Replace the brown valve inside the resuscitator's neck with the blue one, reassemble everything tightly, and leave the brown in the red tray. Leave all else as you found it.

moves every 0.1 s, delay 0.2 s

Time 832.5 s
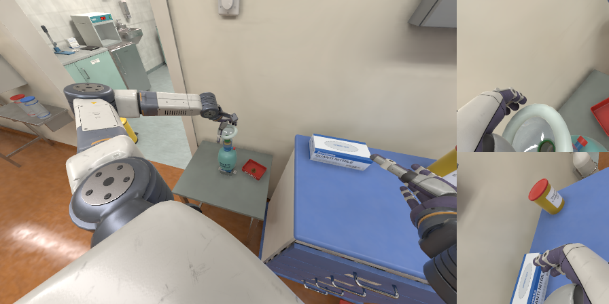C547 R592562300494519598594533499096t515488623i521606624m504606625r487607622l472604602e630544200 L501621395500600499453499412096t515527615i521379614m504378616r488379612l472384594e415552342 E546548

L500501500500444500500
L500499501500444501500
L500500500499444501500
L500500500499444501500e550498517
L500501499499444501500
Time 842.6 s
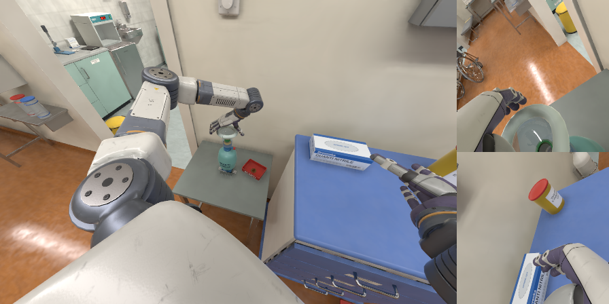C547 R592562300494519598594533499096t515488623i521606624m504606625r487607622l472604602e630543200 L501621395500600500597500477096t515527614i521379615m504379616r488378613l472384593e454549359 E546548

hold
hold
L500500501
hold
hold
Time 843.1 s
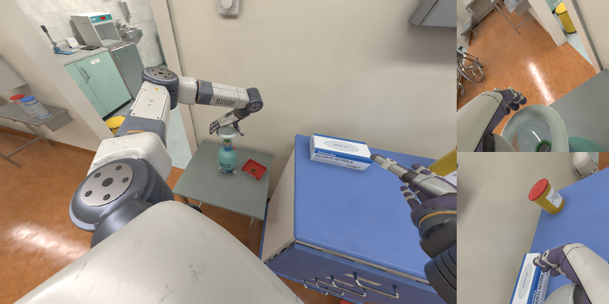C548 R592562300494519598594533499096t515488623i521606624m504606625r487607622l472604602e630543200 L501621395500600500597500477096t515527614i521379615m504379616r488378613l472384593e454549359 E546548

L500500500500501500500t501497502i500504503m500504503r500507504l500505504
Lt501488507i500512508m500511508r500514508l500512509
L500500499500502500500i500512508m500512508r500514508
Lt500491505i500513507m500512506r500512505l500513508
L500500500500502500500t500495503i500513504m500513503r500511502l500509505
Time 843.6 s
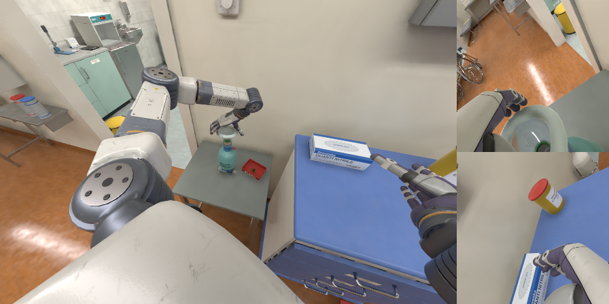C548 R592562300494519598594533499096t515488623i521606624m504606625r487607622l472604602e630542200 L501621396500600500597500476096t515524616i521383618m504383619r488384616l473390599e454549359 E546548

L500500500500502500500t500503499i500501500m500512501r500510501l500505502
L500501500500502500500t500509494m500512500r500506500l500502501
L501501500500503500500t500488503i500503502m500501501r500500501l499496498
L501501500500509500500t500472506i500513504m500502501r500498500
L500500500500519500500t501459507i499520505m500504501
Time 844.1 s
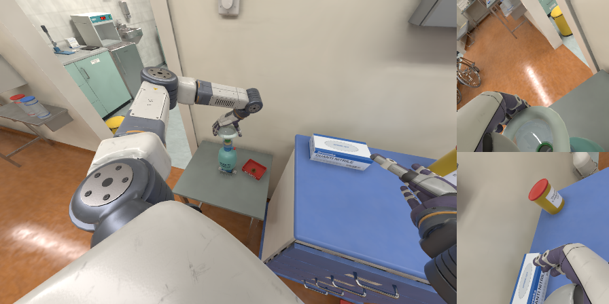C547 R592562300494519598594533499096t515488623i521606624m504606625r487607622l472604602e630543200 L501621396500600500596500472096t515520620i521392623m504402625r488401622l473404607e453549359 E546548

L499501500500535500500t501466505i499523505
L499501501500549500500i499524505m500507500
L499501501500556501500m500508500e456498486
L498502501501558501500
L499502501501559501500
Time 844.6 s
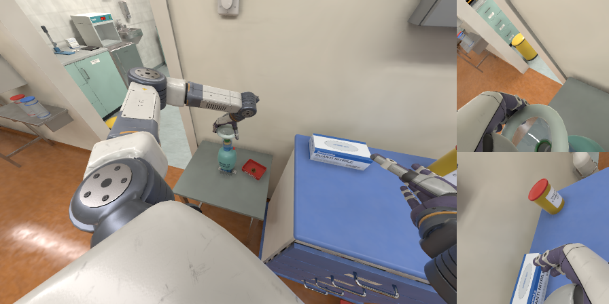C547 R592562300494519598594533499096t515488623i521606624m504606625r487607622l472604602e630543200 L501621396501600499573499432096t515511623i521391623m504402626r488400622l472403606e443548357 E546548

L499502501502558501500
L499502501502554500500
L499501501502551500500
L500502502502545500500
L500502502502541499500
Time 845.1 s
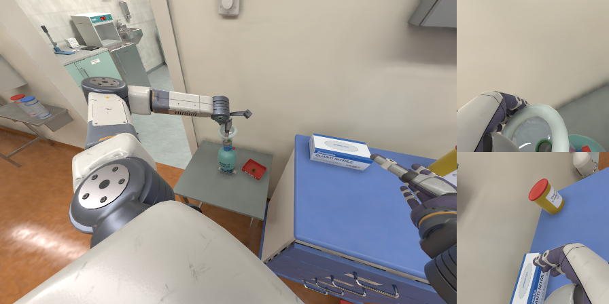C547 R592562300494519598594533499096t515488623i521606624m504606625r487607622l472604602e630543200 L502621395500600498480498402096t516511623i521392623m504402625r488400622l472403606e420550346 E546548

L500501502501537499500t499472503i499525506m500508501
L500501502501535499500
L500502502501534499500
L500502502501534499500
L500502502501534499500
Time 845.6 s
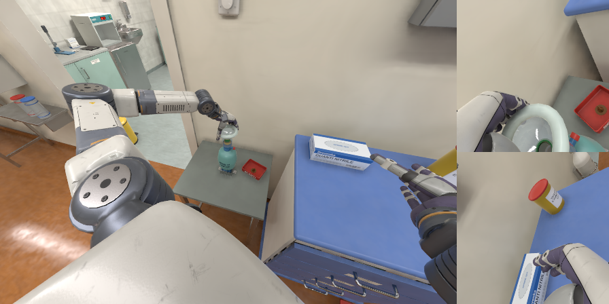C547 R592562300494519598594533499096t515488623i521606624m504606625r487607622l472604602e630543200 L501621395498600499420498440096t516511623i521391622m504402626r488400622l472402606e414551341 E546548

L500502502500537498500t498472502i499527505e514497511
Re501504499 L500501502500541498500
L501501502500545499500
L502501501500551499500e538500523
L502501500499556499500
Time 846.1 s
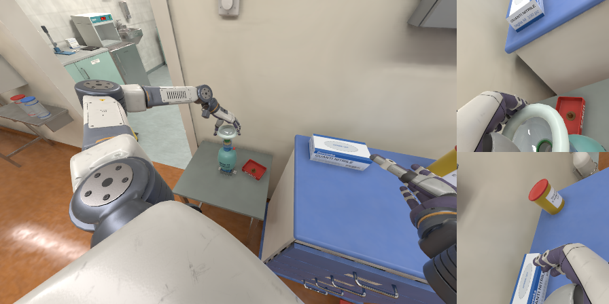C547 R592562300494519598594533499096t515488623i521606624m504606625r487607622l472604602e630543201 L501621396499600500400499500096t516511623i521392623m504402626r488400622l472402606e420551346 E546548

L502501500499558499500t498475502m501509500l500498499
L502501500498554499500e553501519
L501501499498543499500
L501501499498534500500
L501501499498529500500t497475502i498527506m500509501
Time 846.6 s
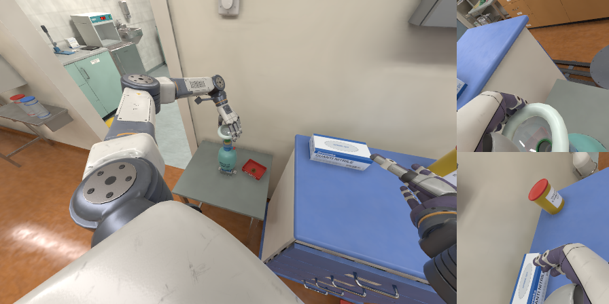C548 R592562300495519598594533499096t515488623i521606624m504606625r487607622l472604602e630543200 L501621396499600501442498582096t516510623i522392622m505402626r488400622l472401605e443551357 E546548

L501501499498528500500
L500501499498527500500e524497504
L500501499498528500500
L501501499498528501500t497476502i499530506
L501501499498525501500
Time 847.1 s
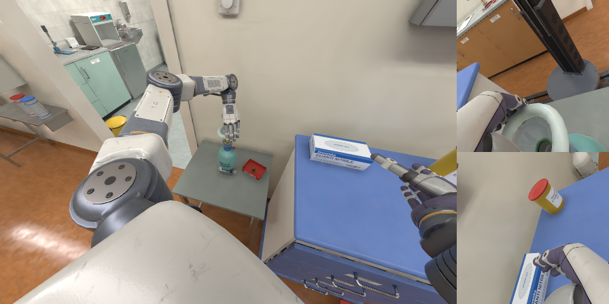C547 R592561300495519598594533499096t515488623i521606624m504606625r487607622l472604602e630543200 L501621396500600501493499600096t516510623i521390622m504401626r488400622l472401605e457551360 E546548

L500501499498515501500
Lt491476502
hold
Lt489475502i501530506m503508501
Lt491478502i501527505m502507500
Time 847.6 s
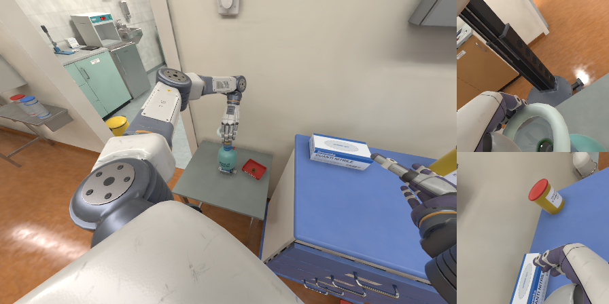C547 R592561300494519598594533499096t515488623i521606624m504606625r487607622l472604602e630543200 L501621396500600501523499597096t521511623i520391622m503402626r488400622l472401605e462550360 E546548

Lt496490502i500512504m501503500
L500500500499502500500t501500500i499499500m499500500
L500499500t502502500i499497498m499498500r500497500l500498499
Lt502503499i499497497m499496500r500495500l500496498
L500499500t500508496i500489491m500484494r500485495l500488492
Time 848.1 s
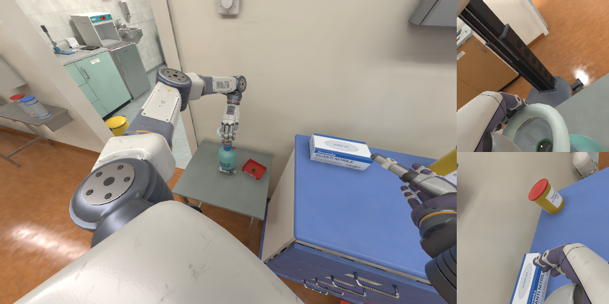C547 R592561300494519598594533499096t515488623i521606624m504606625r487607622l472604602e630543200 L501621396500600501524499597096t518512623i521389622m504402626r488400622l472401605e462550360 E546548

L500498499t498518489i500480484m501472484r500477487l499480484
L500493500t494523482i501484488m501470479r500476483l497479481
L500485500t494515487m501483487r500484487
L500480500t497506493
L500478500t500500499e498489500
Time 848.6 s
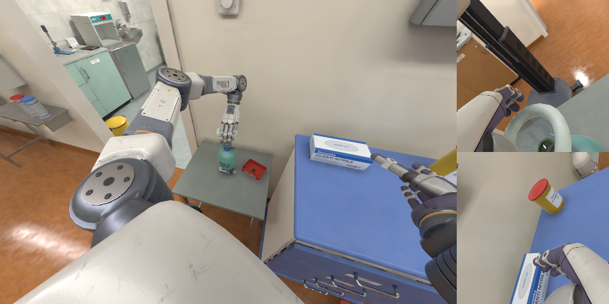C548 R592561300494519598594533499096t515488623i521606624m504606625r487607622l472604602e630543200 L501619396500600500525500597096t518531613i520372608m504375613r488377611l472383592e462550360 E546548

L499476500499496499500e495487499
L498472498499491498500
L496471496499487497500
L493471494500484496500
L490472492500482495500
